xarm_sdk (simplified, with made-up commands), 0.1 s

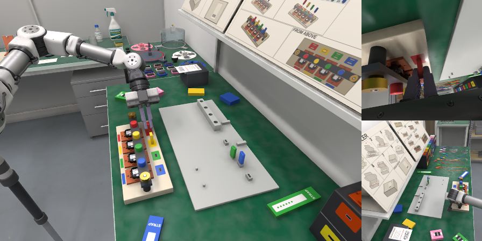R 664 34 50, 1 -67 -74, 100 0 1, 8. Base. Camera 601 -566 506, 23 77 -59, 95 -30 -2
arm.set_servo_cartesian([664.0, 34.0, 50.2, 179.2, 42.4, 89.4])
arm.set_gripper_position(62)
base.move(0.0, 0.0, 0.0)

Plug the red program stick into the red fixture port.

arm.set_servo_cartesian([664.6, 30.9, 40.2, 179.2, 42.4, 89.4])
arm.set_gripper_position(178)
